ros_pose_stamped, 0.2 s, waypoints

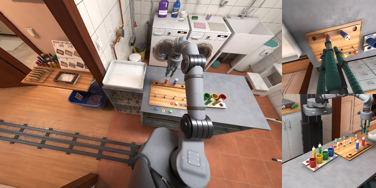R 621 334 179, 0 0 -100, 84 -55 0, 35. Base. Camera -6 207 839, 41 29 -87, 57 -82 0
pose: {position: {x: 0.6213, y: 0.3339, z: 0.1794}, orientation: {x: 0.880, y: 0.475, z: 0.002, w: 0.000}}
gripper: {position: 0.0349}
base: {forward: 0.0000, left: 0.0000, turn_left: 0.000}

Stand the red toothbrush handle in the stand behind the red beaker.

pose: {position: {x: 0.6221, y: 0.3345, z: 0.1504}, orientation: {x: 0.880, y: 0.474, z: 0.002, w: 0.000}}
base: {forward: 0.0000, left: -0.0001, turn_left: 0.000}
